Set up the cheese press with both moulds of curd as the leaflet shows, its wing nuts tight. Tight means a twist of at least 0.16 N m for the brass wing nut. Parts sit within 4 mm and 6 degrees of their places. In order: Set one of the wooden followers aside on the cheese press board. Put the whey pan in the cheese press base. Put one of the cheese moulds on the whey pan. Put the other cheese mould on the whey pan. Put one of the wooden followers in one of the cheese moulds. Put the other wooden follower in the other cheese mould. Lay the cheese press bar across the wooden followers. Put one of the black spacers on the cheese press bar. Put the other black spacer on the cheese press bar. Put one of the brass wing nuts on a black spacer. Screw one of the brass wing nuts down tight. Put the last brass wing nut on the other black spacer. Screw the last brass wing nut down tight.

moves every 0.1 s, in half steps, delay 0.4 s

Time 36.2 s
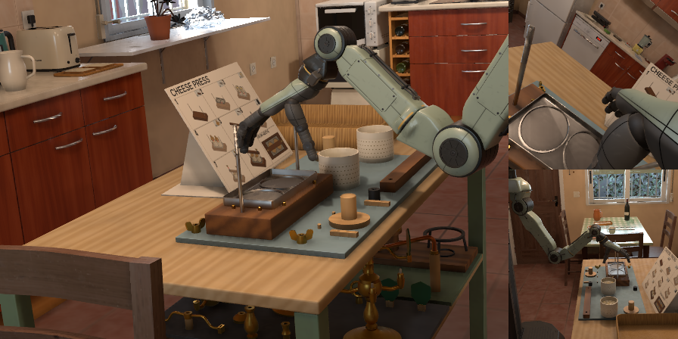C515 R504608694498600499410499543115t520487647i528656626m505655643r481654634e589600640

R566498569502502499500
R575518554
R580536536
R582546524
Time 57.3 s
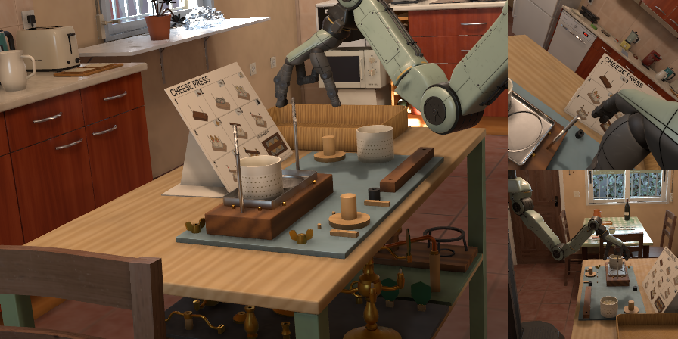C515 R523589729500600500411500545114t519490648i531623650m509623650r486549580e589586664

R563530583
R563528583
R564528585500502500500
R563526583
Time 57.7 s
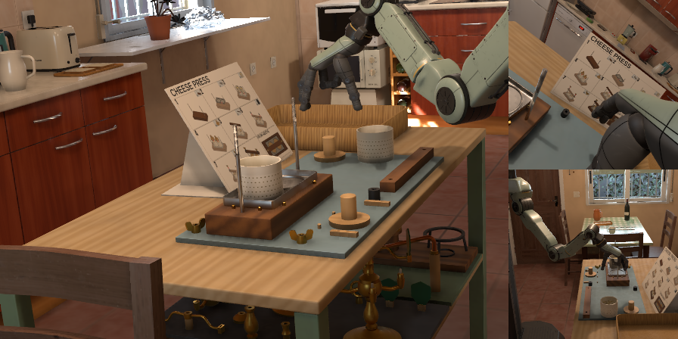C515 R537596748500600499411500546114t519490648i531623650m509623650r486549580e597583672

R563526583
R559526579503502500500
R555528571
R539532553
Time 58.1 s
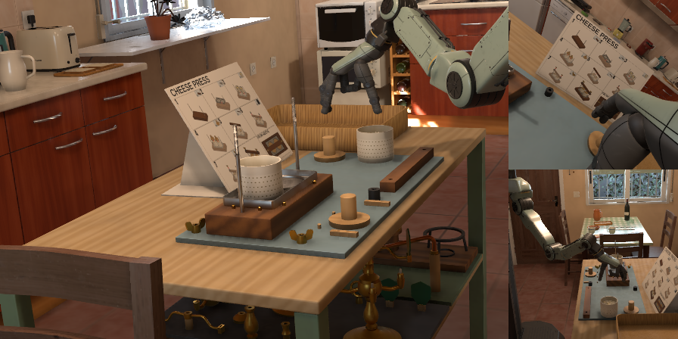C515 R551603767500600499412500547114t519490648i531623650m509623650r486549580e605578680

R523532533
R510524515
hold
hold
